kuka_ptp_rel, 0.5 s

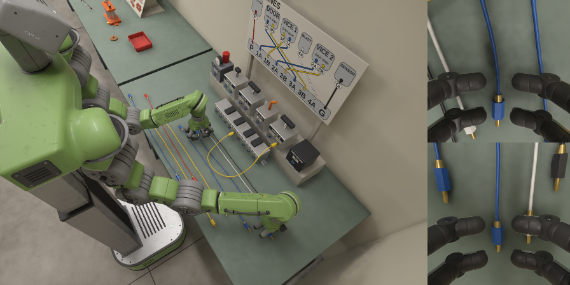R joints 39 7 52 45 133 131 94, 463 -504 45, 0 0 -100, 100 0 0, 21, tips 18 -19 131, 18 19 130, -18 19 131, -18 -19 130. L joints -26 5 19 92 114 155 128, 450 22 22, 0 0 -100, -98 21 0, 21, tips 19 18 131, 18 -19 131, -18 -19 131, -18 19 131. Torso joints 716. Base. Camera 132 -598 1049, 29 45 -84, 85 -52 2

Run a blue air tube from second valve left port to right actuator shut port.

R: PTP_REL {A1 0.89, A2 -0.28, A3 -4.56, A4 1.86, A5 3.56, A6 -5.54, A7 3.12}
R: GRIP(21.6)
L: PTP_REL {A1 3.80, A2 0.01, A3 -3.18, A4 0.57, A5 4.93, A6 -5.42, A7 1.08}
L: GRIP(20.7)
